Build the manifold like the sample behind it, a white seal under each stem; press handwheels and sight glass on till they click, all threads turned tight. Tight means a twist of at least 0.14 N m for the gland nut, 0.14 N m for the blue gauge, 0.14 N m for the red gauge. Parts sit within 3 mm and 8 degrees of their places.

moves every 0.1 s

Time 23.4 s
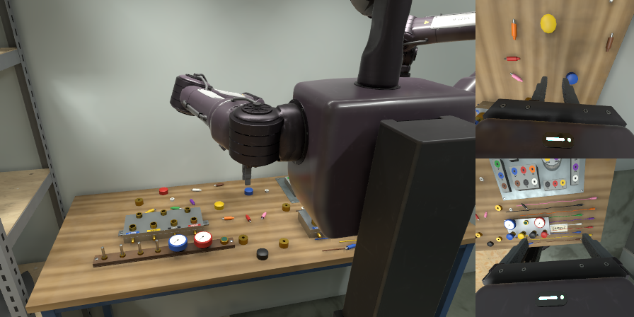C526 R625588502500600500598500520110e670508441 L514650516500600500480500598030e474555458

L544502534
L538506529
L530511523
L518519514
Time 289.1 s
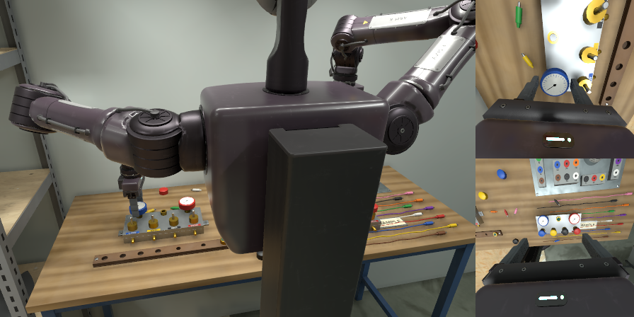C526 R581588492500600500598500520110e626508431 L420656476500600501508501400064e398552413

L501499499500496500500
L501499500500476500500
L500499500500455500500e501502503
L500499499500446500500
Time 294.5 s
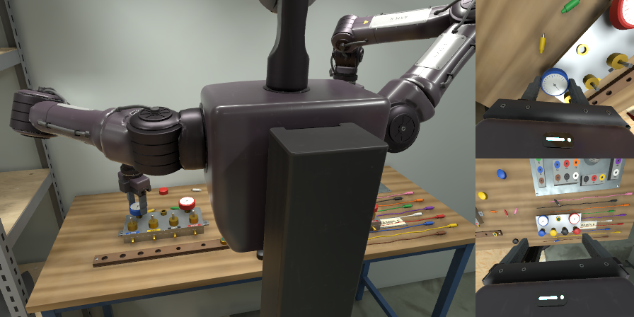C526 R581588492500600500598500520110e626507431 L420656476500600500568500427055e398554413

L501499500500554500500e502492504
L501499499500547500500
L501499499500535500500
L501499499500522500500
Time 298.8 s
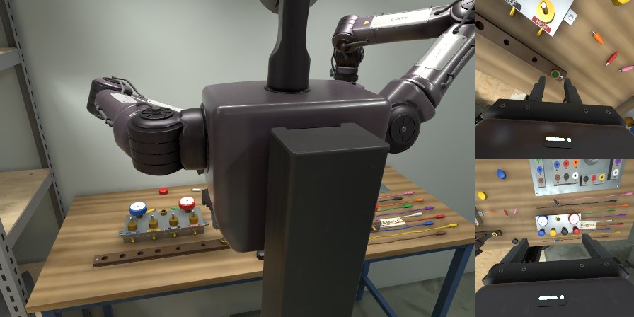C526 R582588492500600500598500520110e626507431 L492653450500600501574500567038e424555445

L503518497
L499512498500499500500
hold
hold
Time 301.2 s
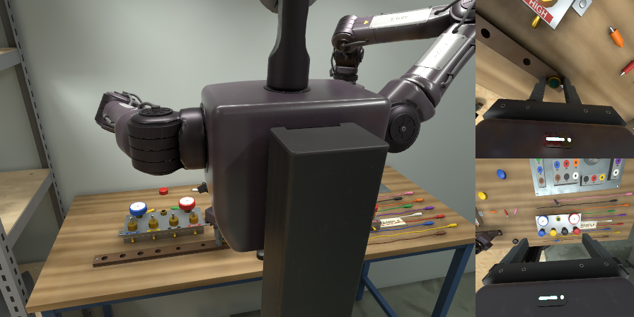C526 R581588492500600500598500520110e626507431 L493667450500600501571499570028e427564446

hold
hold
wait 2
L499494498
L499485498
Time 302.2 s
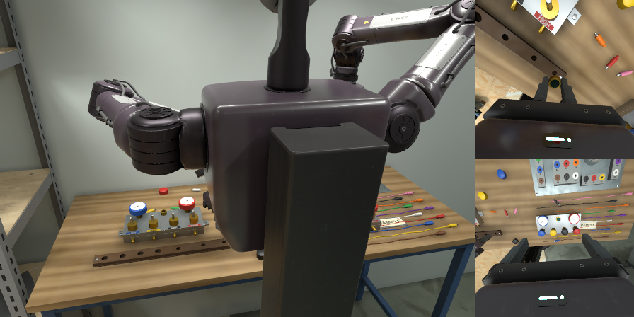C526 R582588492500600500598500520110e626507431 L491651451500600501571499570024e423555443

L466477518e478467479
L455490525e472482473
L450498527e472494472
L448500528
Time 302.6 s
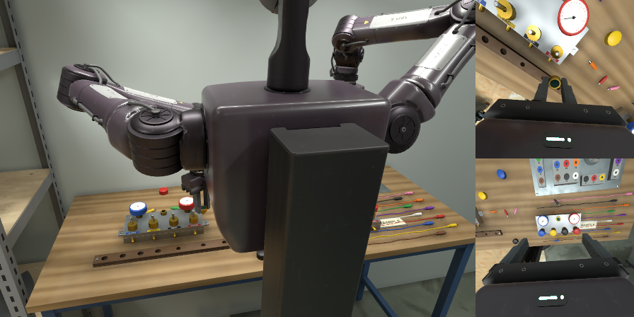C526 R581588492500600500598500520110e626507431 L473645461501600500571500570024e411545432

L449501528
L451501528
L453501527
L457502524
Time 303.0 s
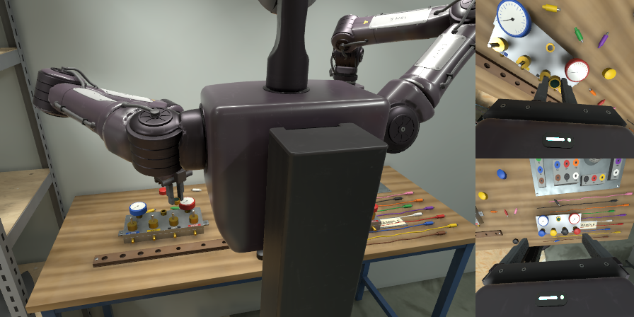C526 R581588492500600500598500520110e626507431 L450645474501600500571500570024e405546424

L469510517
L481517509
L491516504
L498511501
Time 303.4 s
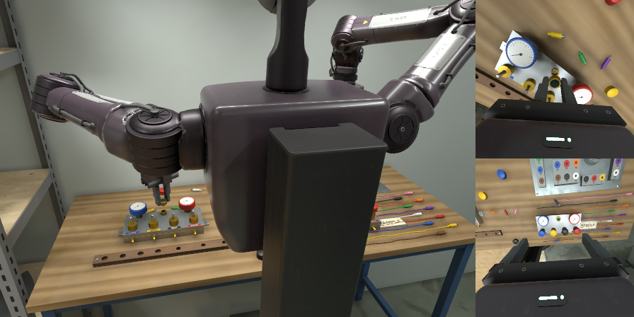C526 R581588492500600500598500520110e626507431 L441651479500600500571500570024e404549424

L501506499
hold
hold
hold
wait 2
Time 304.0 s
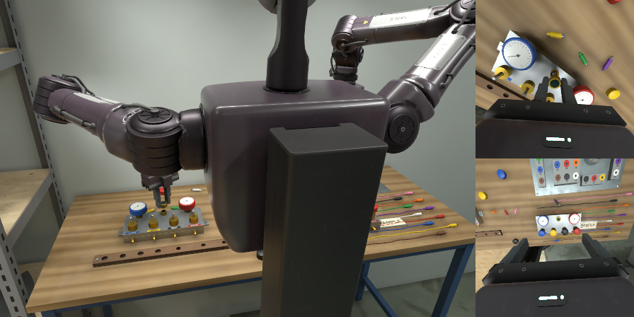C526 R581588492500600500598500520110e626507431 L441653479500600500571500570024e404549424

hold
L499504500
L498509501
L498510500
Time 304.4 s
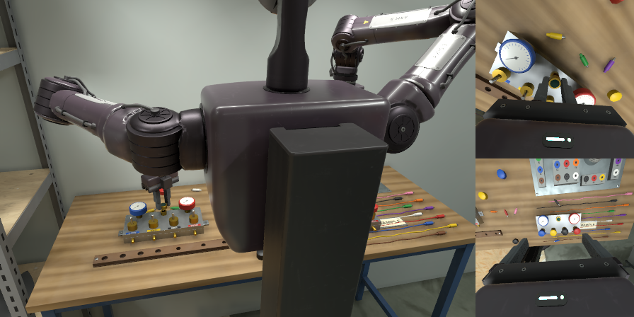C526 R581588492500600500598500520110e626507431 L440656480500600500571500570024e405550425

L499508500
L500506499
L500505499
hold
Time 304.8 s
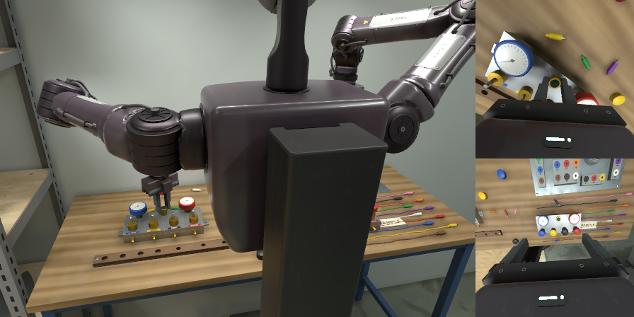C526 R581588492500600500598500520110e626507431 L440659480500600500571500570024e405552425

hold
L500500499500499500510
hold
L500500498500500500500
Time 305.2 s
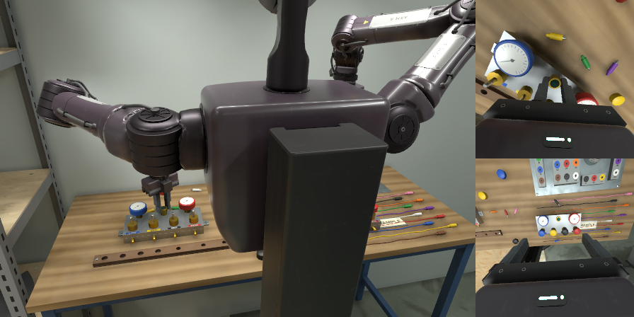C526 R581588492500600500598500520110e626507431 L440659480500600500571500571031e405552426

hold
hold
hold
L500495499
L500492499
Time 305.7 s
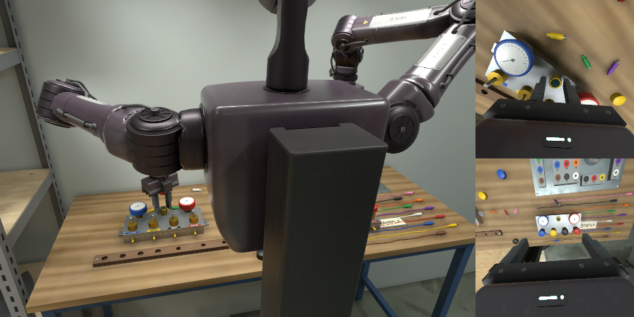C526 R581588492500600500598500520110e626507431 L440658480500600500571500571034e405552425

L500491499
L500493499
L500496499
hold
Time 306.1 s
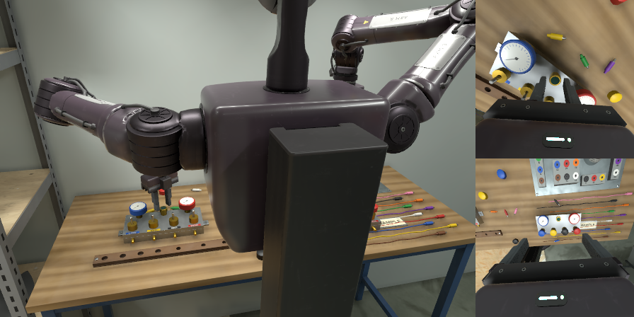C526 R581588492500600500598500520110e626507431 L440656480500600500571500571034e404551424

hold
L501499499500500500466
hold
hold
hold
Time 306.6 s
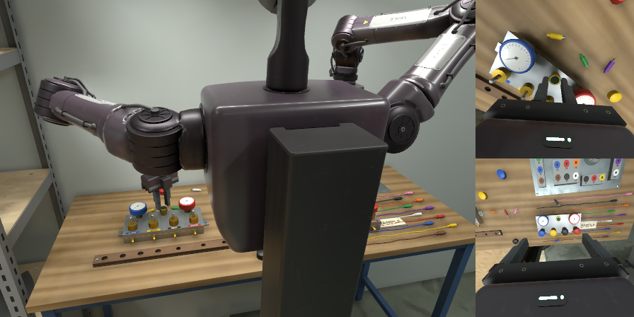C526 R581588492500600500598500520110e626507431 L440655480500600500571500571017e405551425

hold
hold
L500501499
L500505499
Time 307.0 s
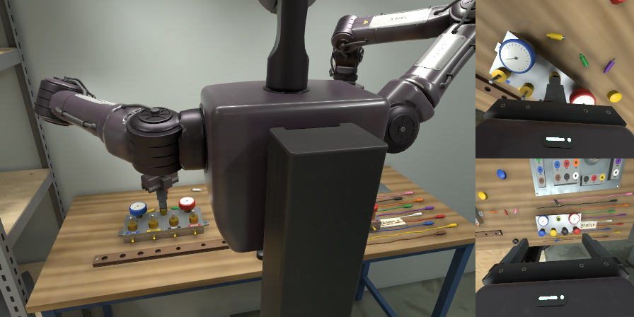C526 R581588492500600500598500520110e626507431 L440656480500600500571500571000e405551425

L500505499
hold
hold
hold
L499507499
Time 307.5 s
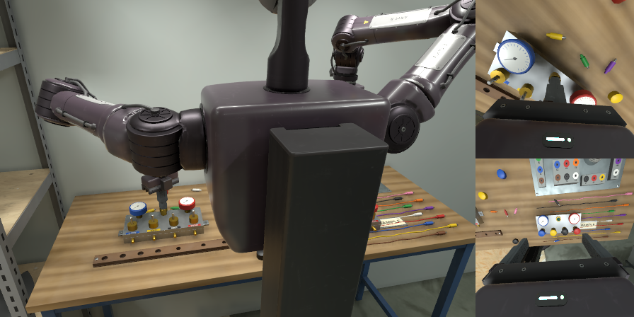C526 R581588492500600500598500520110e626507431 L440657480500600500571500571000e405551425

L499512499
L499517499
L500521499
L500522499
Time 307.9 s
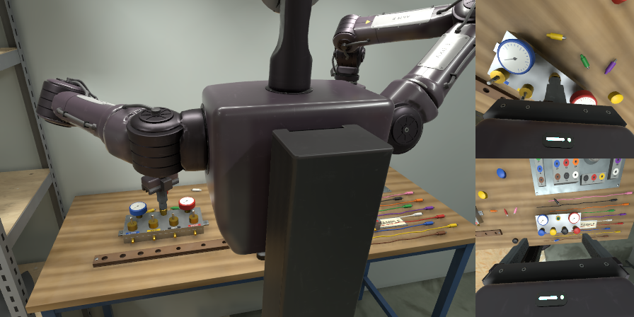C526 R582588491500600500598500520110e626507432 L440657480500600501571500571000e405552426

L499520498
L499512498
L499503498
L500502499
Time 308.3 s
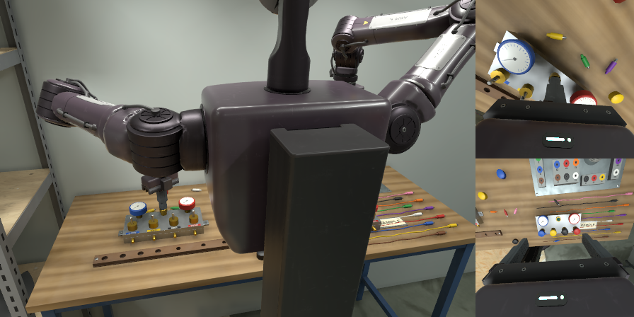C526 R581588492500600500598500520110e626507432 L440657480500600499571500571000e405552425

L500501499
hold
hold
L500495499
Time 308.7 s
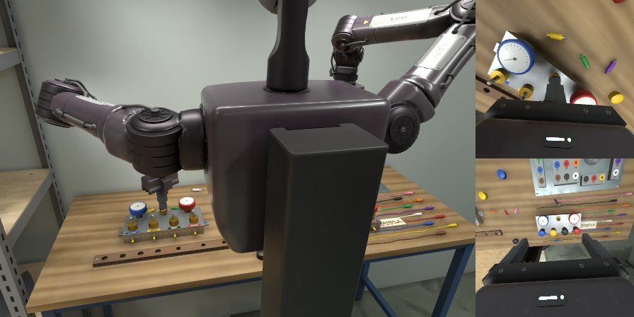C526 R581588492500600500598500520110e626507431 L440657480500600500571500571000e405552425

L500487499
L500478499
L500474498e499485496
L500478499e501489499
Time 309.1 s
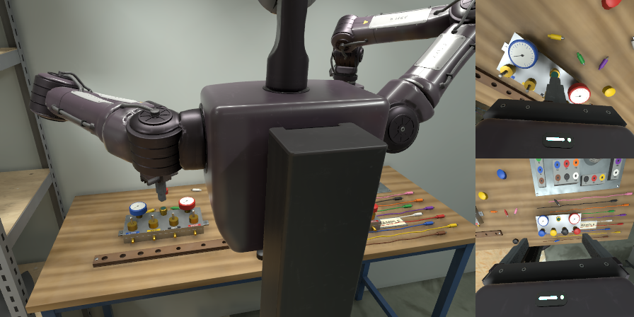C526 R581588492500600500598500520110e626507431 L440647480500600501571499571000e404548423

L500486499e501494500
L500494499
L500498499
hold
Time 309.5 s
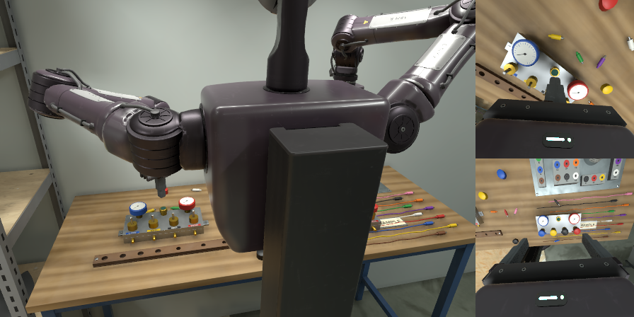C526 R581588492500600500598500520110e626507431 L440645480500600500571500571000e404546422

hold
B500500499
B500501491
B499504476
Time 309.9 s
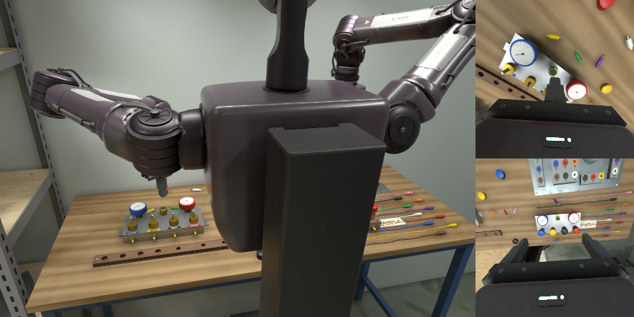C526 R583588491500600500598500518110e626507430 L442645481500600500572500569000e404546423

B499506459
B499508446
B499509438
B499509435
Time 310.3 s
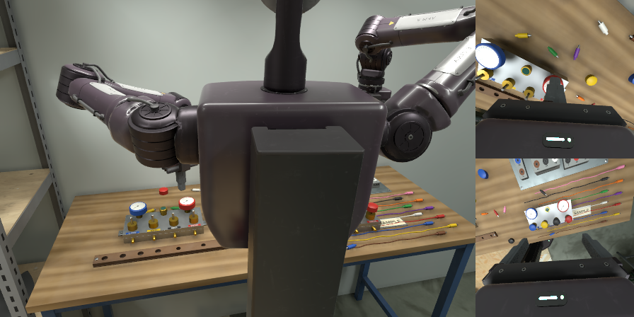C526 R598588478500600500600500501110e630507413 L457645493500600500583500556000e409546440

B499509438
B499508446
B499506458
B499504474
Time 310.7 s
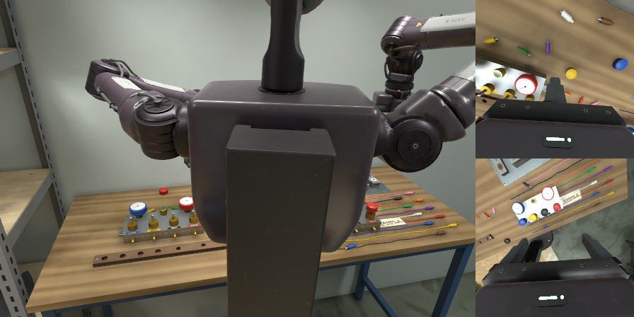C526 R610588464500600500599500486110e632507393 L473645501500600500590500543000e418546458

hold
hold
hold
hold
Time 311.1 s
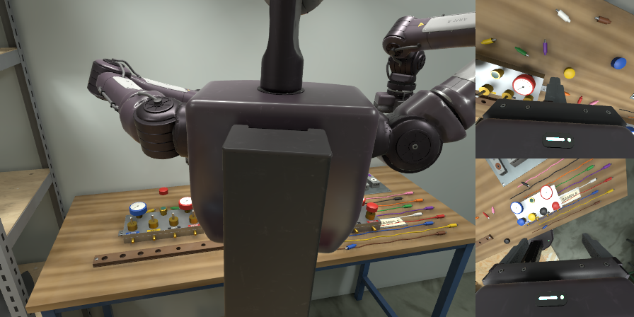C526 R610588464500600500599500486110e631507392 L473645501500600500591500542000e419546459

hold
L500499499500499500540
L498499499500494500540
L496500498500488499540
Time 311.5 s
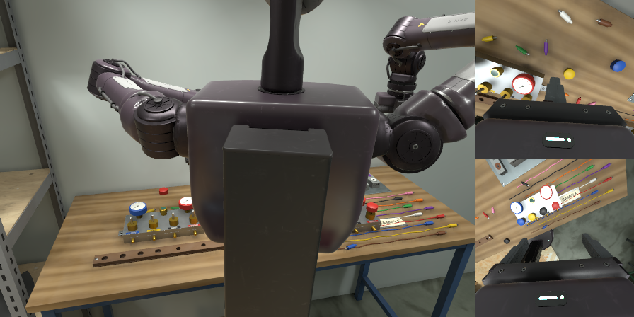C526 R610588464500600500599500485110e631507392 L473645501500600500588500548000e419546459

L493501498499477498540
L490502498499466498540
L487502498499459498540
L486502497499456497530e493507489
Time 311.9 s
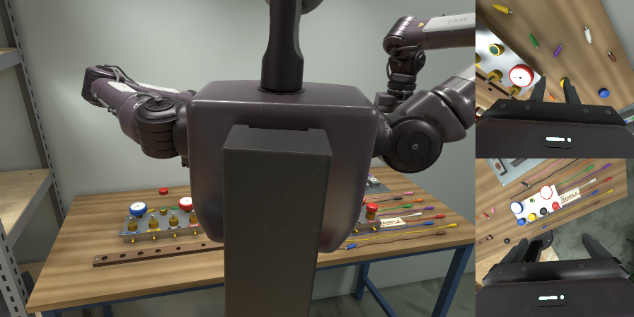C526 R610588464500600500599500485110e631507392 L468646502504600498551500586042e416549457

L486502498500454496500e494506489
L486501499500454497500
L486502499501454497500
L486502499502454497500
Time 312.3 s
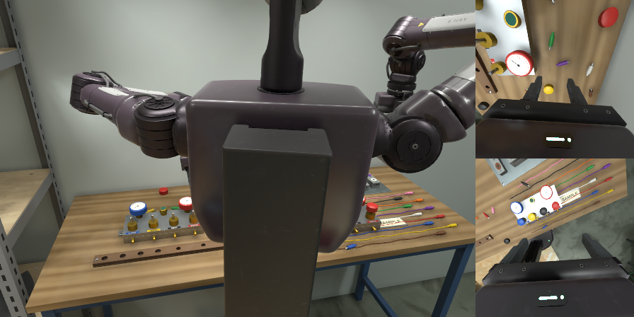C526 R610588464500600500599500485110e631507392 L462647504509600502482500598050e410553452

L486502499502454497500
L486502499502454498500e494504486
L485502499503454498500e497503489
L484501499503454499500
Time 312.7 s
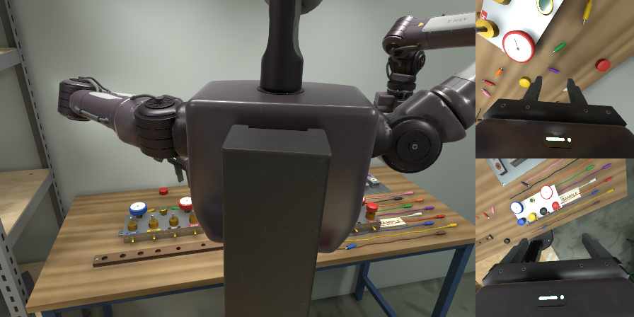C526 R610588464500600500599500485110e631507392 L455648506509599511422500563050e405555446

L484501499504454499500
L484502499504455500500
L481502500503457500500
L477502503503461501500
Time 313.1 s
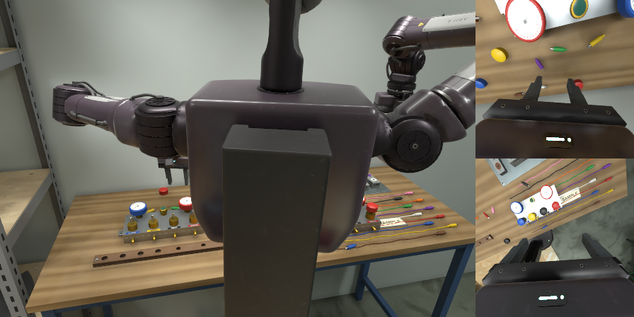C526 R610588464500600500599500485110e631507392 L448649510500598519400500501050e402558442

L467503512502474501500e502500510
L459504519501488500500e505497514
L457505522500496500500e505499517
L461508520500499500500
